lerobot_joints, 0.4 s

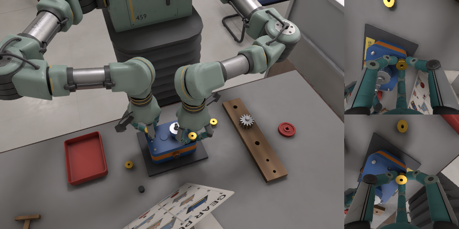R joints 95 34 -103 120 -121 94 55, 415 -125 92, 0 1 -100, -100 -5 0, 21, tips 0 -19 145, 15 10 145, -15 9 145. L joints 81 12 -84 93 -137 116 93, 484 -5 92, 1 0 -100, 62 78 0, 21, tips 0 18 145, 16 -9 145, -16 -10 145. Torso joints 322. Base. Camera 864 -162 763, -57 15 -80, 31 95 -5
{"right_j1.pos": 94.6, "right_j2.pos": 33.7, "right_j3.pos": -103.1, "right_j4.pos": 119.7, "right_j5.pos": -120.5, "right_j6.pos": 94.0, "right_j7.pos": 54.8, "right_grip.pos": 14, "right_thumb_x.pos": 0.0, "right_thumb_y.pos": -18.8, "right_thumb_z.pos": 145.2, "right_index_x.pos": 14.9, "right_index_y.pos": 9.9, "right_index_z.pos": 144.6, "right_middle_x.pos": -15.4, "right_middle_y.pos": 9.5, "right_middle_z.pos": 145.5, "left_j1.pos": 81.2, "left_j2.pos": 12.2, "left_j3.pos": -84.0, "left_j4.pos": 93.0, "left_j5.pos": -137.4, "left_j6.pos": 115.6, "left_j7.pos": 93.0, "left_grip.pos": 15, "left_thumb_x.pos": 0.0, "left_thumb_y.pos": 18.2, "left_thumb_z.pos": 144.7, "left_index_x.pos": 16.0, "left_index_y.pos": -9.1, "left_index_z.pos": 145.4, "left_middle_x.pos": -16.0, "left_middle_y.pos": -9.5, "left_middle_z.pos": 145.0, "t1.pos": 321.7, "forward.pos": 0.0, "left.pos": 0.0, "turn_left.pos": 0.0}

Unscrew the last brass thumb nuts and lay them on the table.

{"right_j1.pos": 95.6, "right_j2.pos": 33.4, "right_j3.pos": -104.2, "right_j4.pos": 119.6, "right_j5.pos": -119.8, "right_j6.pos": 93.0, "right_j7.pos": 45.4, "right_grip.pos": 16, "right_thumb_x.pos": 0.0, "right_thumb_y.pos": -19.9, "right_thumb_z.pos": 145.3, "right_index_x.pos": 16.1, "right_index_y.pos": 9.9, "right_index_z.pos": 144.7, "right_middle_x.pos": -16.7, "right_middle_y.pos": 10.7, "right_middle_z.pos": 145.7, "left_j1.pos": 80.5, "left_j2.pos": 12.0, "left_j3.pos": -82.9, "left_j4.pos": 92.4, "left_j5.pos": -138.7, "left_j6.pos": 117.1, "left_j7.pos": 101.5, "left_grip.pos": 16, "left_thumb_x.pos": 0.0, "left_thumb_y.pos": 19.3, "left_thumb_z.pos": 144.8, "left_index_x.pos": 16.1, "left_index_y.pos": -9.2, "left_index_z.pos": 144.5, "left_middle_x.pos": -17.1, "left_middle_y.pos": -9.7, "left_middle_z.pos": 145.2, "t1.pos": 321.7, "forward.pos": -0.1, "left.pos": 0.0, "turn_left.pos": 0.0}
